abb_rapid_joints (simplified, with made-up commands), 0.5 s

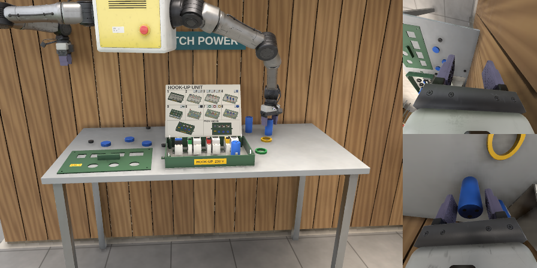R joints 49 61 -103 59 100 -38 -42, 394 -592 70, 0 1 -100, -61 79 1, 58. L joints 92 111 -106 133 80 -80 -53, 240 501 394, 0 1 -100, 97 25 0, 58. Torso joints 602. Base. Camera -1403 -528 614, 93 17 -33, 18 -98 0
T_ROB_R: MoveAbsJ [48.9,60.7,-103.0,58.5,100.4,-38.1,-42.4], v10, fine, tool0;
T_ROB_R: g_MoveTo 57.9;
T_ROB_L: MoveAbsJ [92.0,111.2,-105.9,132.8,79.6,-80.4,-52.9], v10, fine, tool0;
T_ROB_L: g_MoveTo 57.7;
Set_torso [601.9];
Set_base [0.0,0.0,0.0];

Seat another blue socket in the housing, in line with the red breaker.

T_ROB_R: MoveAbsJ [48.6,60.2,-103.2,57.9,99.9,-37.7,-41.9], v10, fine, tool0;
T_ROB_R: g_MoveTo 19.5;
